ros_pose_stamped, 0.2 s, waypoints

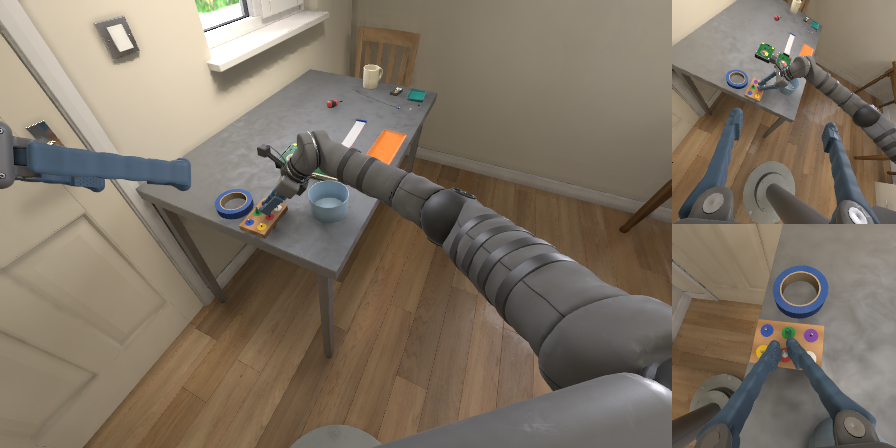R 707 38 59, 21 55 -80, 93 -36 0, 9. L 405 149 421, 58 -47 -66, -45 -87 22, 124. Camera 97 -18 625, 65 -16 -74, -23 -97 0
right_pose: {position: {x: 0.7070, y: 0.0384, z: 0.0594}, orientation: {x: -0.782, y: -0.539, z: -0.259, w: 0.176}}
right_gripper: {position: 0.0089}
left_pose: {position: {x: 0.4052, y: 0.1485, z: 0.4206}, orientation: {x: 0.896, y: -0.173, z: 0.361, w: 0.193}}
left_gripper: {position: 0.1240}

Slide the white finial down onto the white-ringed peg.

right_pose: {position: {x: 0.7208, y: 0.0269, z: 0.0695}, orientation: {x: -0.782, y: -0.539, z: -0.258, w: 0.177}}
right_gripper: {position: 0.0002}
